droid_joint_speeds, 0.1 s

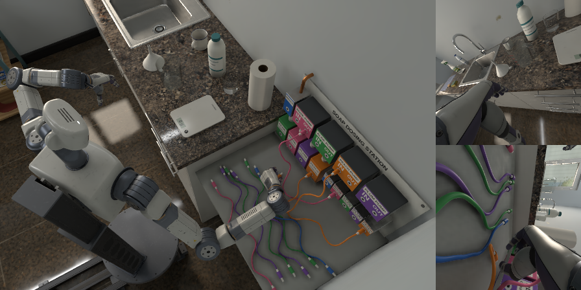R joints -5 43 42 85 88 -78 -123, 473 -591 43, 74 -21 -64, 28 96 0, 16, tips 15 25 124, 15 69 125, 7 44 74, -10 40 66, -22 39 60. L joints 93 60 -60 140 79 -103 75, 402 198 271, 0 0 -100, -100 0 0, 96, tips 15 12 123, 21 -106 124, 4 -106 125, -13 -107 122, -28 -104 102. Torso joints 632. Base. Camera -152 -688 1375, 42 26 -87, 47 -88 -4

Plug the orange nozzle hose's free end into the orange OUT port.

[0.02, 0.01, -0.02, -0.03, 0.00, 0.00, -0.01, 0.83, 0.000, 0.000, 0.000, 0.000, 0.000, 0.000, 0.000, 0.000, 0.000, 0.000, 0.000, 0.000, 0.000, 0.000, 0.000, -0.01, 0.01, 0.00, 0.00, -0.01, 0.01, -0.01, 0.00, 0.000, 0.000, 0.000, 0.000, 0.000, 0.000, 0.000, 0.000, 0.000, 0.000, 0.000, 0.000, 0.000, 0.000, 0.000, 0.000, 0.000, 0.000, 0.00]
